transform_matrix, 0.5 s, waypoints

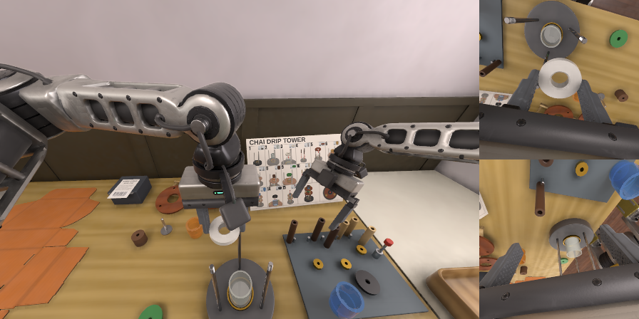R 455 -114 204, -28 31 -91, -74 -67 0, 110. L 301 86 286, 0 0 -100, -26 96 0, 55. Base. Camera 127 19 551, 82 18 -54, 21 -98 0
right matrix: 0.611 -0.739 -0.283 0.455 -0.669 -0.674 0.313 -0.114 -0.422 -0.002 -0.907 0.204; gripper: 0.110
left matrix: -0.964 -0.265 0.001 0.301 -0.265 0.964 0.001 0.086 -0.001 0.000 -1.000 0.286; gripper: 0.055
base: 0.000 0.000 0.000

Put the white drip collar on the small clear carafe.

right matrix: 0.611 -0.739 -0.283 0.455 -0.669 -0.674 0.313 -0.115 -0.422 -0.002 -0.907 0.205
left matrix: -0.969 -0.245 -0.003 0.284 -0.245 0.969 0.003 0.052 0.003 0.003 -1.000 0.289; gripper: 0.049
base: -0.001 0.000 0.000
